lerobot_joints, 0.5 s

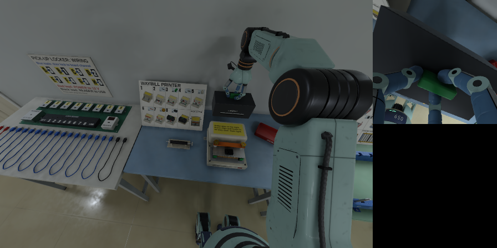R joints -2 33 56 0 82 93, 594 18 281, -1 0 -100, -2 -100 0, 22, tips 0 -26 146, 12 7 146, -14 8 146. Torso joints 250. Base. Camera 50 217 692, 63 6 -78, 9 -100 0
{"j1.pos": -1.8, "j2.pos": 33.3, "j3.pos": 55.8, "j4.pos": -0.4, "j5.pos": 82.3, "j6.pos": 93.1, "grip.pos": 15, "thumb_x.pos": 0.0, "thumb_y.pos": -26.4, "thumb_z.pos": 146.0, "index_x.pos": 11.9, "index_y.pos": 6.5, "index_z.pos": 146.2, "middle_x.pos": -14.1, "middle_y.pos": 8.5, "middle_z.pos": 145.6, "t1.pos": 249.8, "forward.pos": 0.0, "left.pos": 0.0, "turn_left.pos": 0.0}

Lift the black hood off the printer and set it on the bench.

{"j1.pos": -1.6, "j2.pos": 44.2, "j3.pos": 50.5, "j4.pos": -0.3, "j5.pos": 76.2, "j6.pos": 92.9, "grip.pos": 5, "thumb_x.pos": 0.0, "thumb_y.pos": -10.5, "thumb_z.pos": 139.7, "index_x.pos": -10.3, "index_y.pos": -4.6, "index_z.pos": 132.1, "middle_x.pos": 6.9, "middle_y.pos": -1.8, "middle_z.pos": 132.5, "t1.pos": 249.8, "forward.pos": -0.2, "left.pos": -0.2, "turn_left.pos": 0.0}
